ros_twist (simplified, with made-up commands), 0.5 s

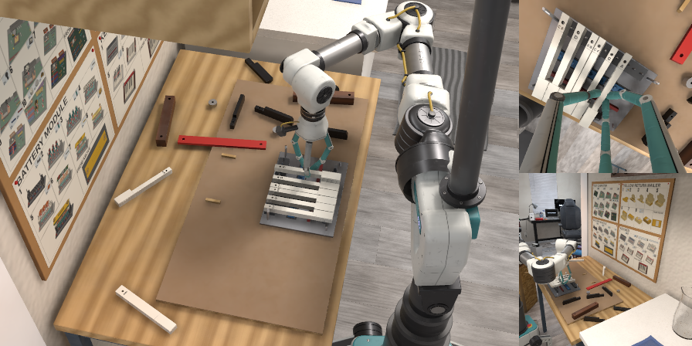R 289 -336 62, 0 2 -100, -18 -98 -2, 8, tips 0 -16 199, 5 4 198, -7 4 198. Base. Camera 367 888 1513, 3 -64 -77, -100 -3 -1

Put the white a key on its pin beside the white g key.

twist: {linear: {x: -0.001, y: -0.001, z: -0.013}, angular: {x: 0.00, y: 0.00, z: 0.00}}
gripper: {position: 0.007}
thumb: {thumb_x: 0.000, thumb_y: -0.028, thumb_z: 0.009}
index: {index_x: 0.006, index_y: 0.021, index_z: 0.006}
middle: {middle_x: -0.004, middle_y: 0.017, middle_z: 0.004}
cmd_vel: {linear: {x: 0.000, y: 0.000}, angular: {z: 0.000}}
